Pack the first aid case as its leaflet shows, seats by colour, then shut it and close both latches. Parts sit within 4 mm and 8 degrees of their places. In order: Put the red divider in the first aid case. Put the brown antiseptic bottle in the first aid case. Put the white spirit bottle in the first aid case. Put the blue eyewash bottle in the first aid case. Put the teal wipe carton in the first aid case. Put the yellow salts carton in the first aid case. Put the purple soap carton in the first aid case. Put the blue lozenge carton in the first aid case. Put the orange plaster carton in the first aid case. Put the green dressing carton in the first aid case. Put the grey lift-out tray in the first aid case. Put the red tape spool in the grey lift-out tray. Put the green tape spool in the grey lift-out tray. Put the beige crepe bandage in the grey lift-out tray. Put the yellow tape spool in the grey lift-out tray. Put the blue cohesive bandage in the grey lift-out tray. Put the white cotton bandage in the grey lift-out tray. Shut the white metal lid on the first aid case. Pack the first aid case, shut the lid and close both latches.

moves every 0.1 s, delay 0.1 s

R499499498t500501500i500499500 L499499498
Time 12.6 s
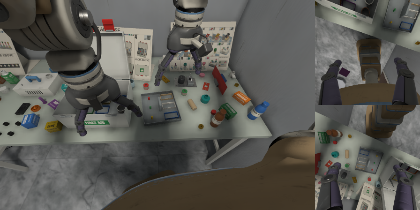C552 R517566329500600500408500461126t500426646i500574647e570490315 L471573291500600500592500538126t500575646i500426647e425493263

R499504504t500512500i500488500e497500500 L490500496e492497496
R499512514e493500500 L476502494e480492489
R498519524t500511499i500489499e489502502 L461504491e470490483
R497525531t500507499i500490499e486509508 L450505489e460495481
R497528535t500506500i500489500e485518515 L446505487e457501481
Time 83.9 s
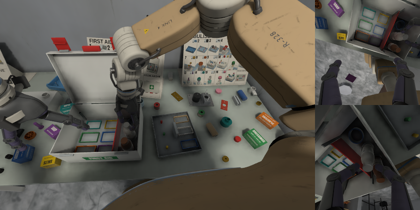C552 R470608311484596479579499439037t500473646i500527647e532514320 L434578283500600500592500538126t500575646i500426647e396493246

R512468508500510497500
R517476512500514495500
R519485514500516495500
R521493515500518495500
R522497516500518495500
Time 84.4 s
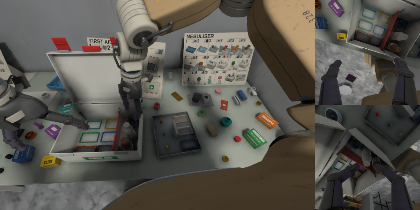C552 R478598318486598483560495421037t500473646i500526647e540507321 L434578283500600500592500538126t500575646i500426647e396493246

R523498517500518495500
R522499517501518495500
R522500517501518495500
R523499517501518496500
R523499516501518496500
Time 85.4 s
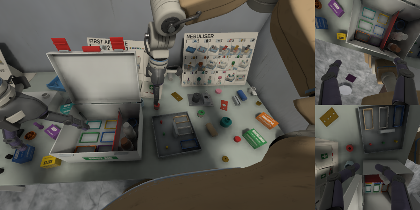C552 R501598337493600493497493400037t500473646i500526647e555507325 L434578283500600500592500538126t500575646i500426647e395493246

R522499516502518497500
R522499516502518497500
R522499517502519497500
R522499517502519498500
R521499516502518498500
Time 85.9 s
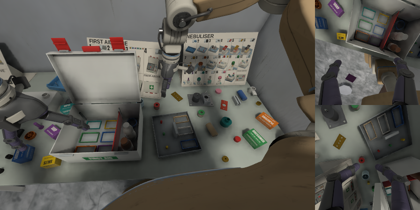C552 R512598347496600498463497407037t500473646i500526647e562508326 L434578283500600500592500538126t500575646i500426647e395493246

R522499516502518498500
R521499516503518498500
R522500516503519498500
R522500516503518498500
R522499516503518499500e507501500
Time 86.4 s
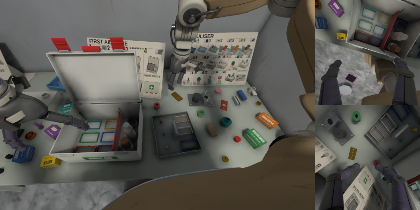C552 R524599356499600503434502425037t500473646i500526647e568510327 L434578283500600500592500538126t500575646i500426647e395493246

R521499516503518499500
R521498516503519499500
R521499516504519499500
R521499516504518500500
R521499516504517500500
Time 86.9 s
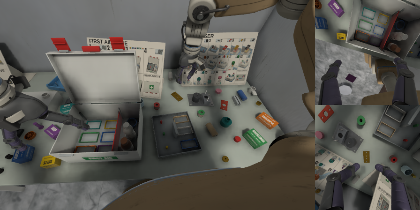C552 R535599366502600509413506451037t500473646i500526647e573511327 L434578283500600500592500538126t500575646i500426647e395493246

R522499517504518500500
R522499516504518500500
R522499516504519500500
R521499516504518500500
R520499516504518500500
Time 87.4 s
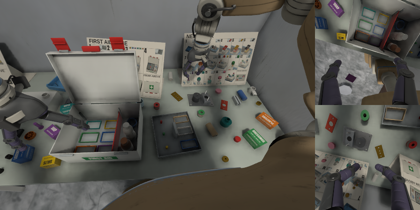C552 R547599376505599514402508484037t500473646i500526647e577513327 L434578283500600500592500538126t500575646i500426647e395493246

R521499516504518501500
R521499515505518501500
R520499515505517501500
R520498516505517501500e499503501
R521498516505518502500
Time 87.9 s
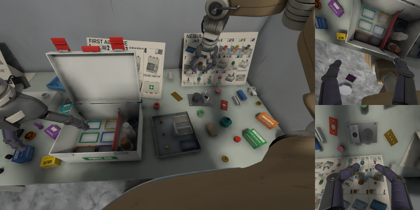C552 R558599385509598519402505517037t500473646i500526647e579516328 L434578283500600500592500538126t500575646i500426647e395493246

R521498516505518502500
R521499516505518502500
R519499515505517502500
R511498508504510501500
hold
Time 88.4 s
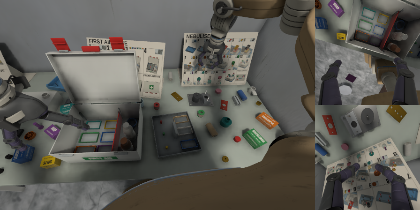C552 R568600394511597523411499545037t500473646i500526647e580519328 L434578283500600500592500538126t500575646i500426647e395493246

R500498498
hold
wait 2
R498498497
hold
R498498497
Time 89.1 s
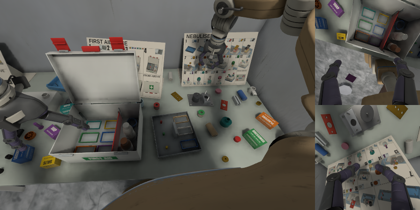C552 R568599394511597524411499545037t500473646i500526647e581519328 L434578283500600500592500538126t500575646i500426647e395493246

hold
hold
hold
B500500497
B499502489
B497504476
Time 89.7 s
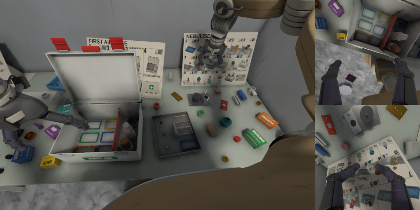C552 R567599393511597524411499545037t500473646i500526647e581519328 L434578283500600500592500538126t500575646i500426647e395493247

B496506463
B495508452
B493510443
B492511435
B492512428
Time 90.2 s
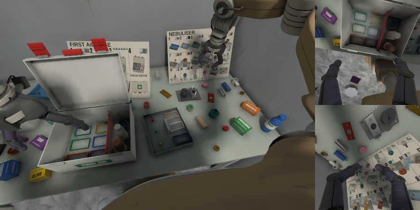C552 R567600393511597524411499545037t500473646i500526647e583519325 L434578283500600500592500538126t500575646i500426647e395493248

B492513424
B492514423
B491514422
B492513425
B492512428
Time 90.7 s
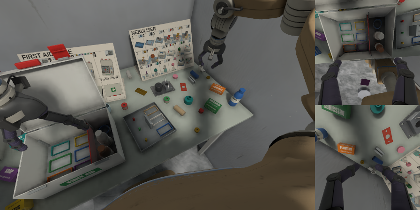C552 R567599393511597524411499545037t500473646i500526647e583519326 L433578283500600500592500538126t500575646i500426647e395493248

B493511436
B494509445
B495507456
B496506468
B498504480
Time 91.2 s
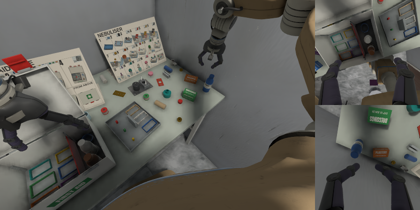C552 R567600394511597524411499545037t500473646i500526647e581519328 L433578283500600500592500538126t500575646i500426647e395493247

hold
hold
hold
hold
hold
